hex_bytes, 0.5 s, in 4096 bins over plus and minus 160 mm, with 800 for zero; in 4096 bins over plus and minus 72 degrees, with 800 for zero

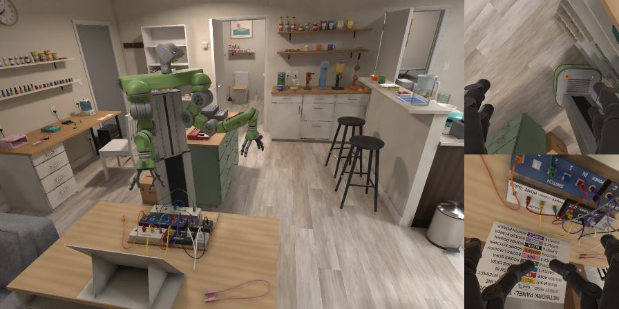R -465 701 1123, 5 89 -44, 98 4 19, 126, tips 18 -84 143, 18 82 143, -18 18 147, -18 -18 146. L 110 707 1541, 0 100 0, -81 0 -59, 126, tips 18 74 147, 18 -74 147, -18 -74 147, -18 74 147. Base. Camera 1775, -2 43 90, 100 4 0

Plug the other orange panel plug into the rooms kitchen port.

B0924B9308248CC70200D8008008008008008008008008008008008008077FF804800800800000800800800800800800800800800800800800800800800
